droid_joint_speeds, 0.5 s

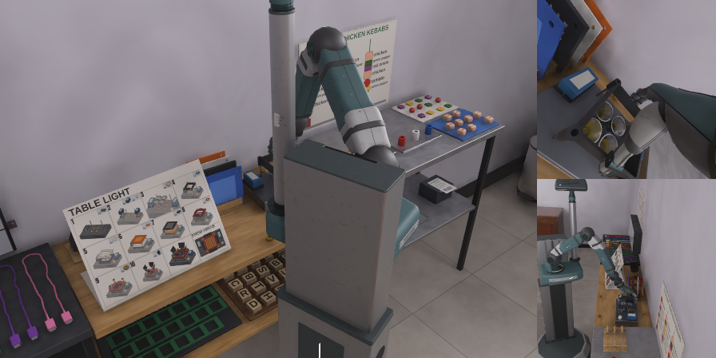R joints -57 44 108 -10 -16, 365 488 128, 16 -6 -99, 34 94 0, 96, tips 15 -19 120, 21 110 121, 5 109 124. Torso joints 733. Base. Camera -871 -412 1033, 66 52 -54, 60 -80 -3

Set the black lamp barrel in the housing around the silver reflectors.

[0.00, 0.23, -0.08, -0.16, 0.00, 0.00, 0.000, 0.000, 0.000, 0.000, 0.000, 0.000, 0.000, 0.000, 0.000, 0.000, 0.000, 0.000, 0.000]
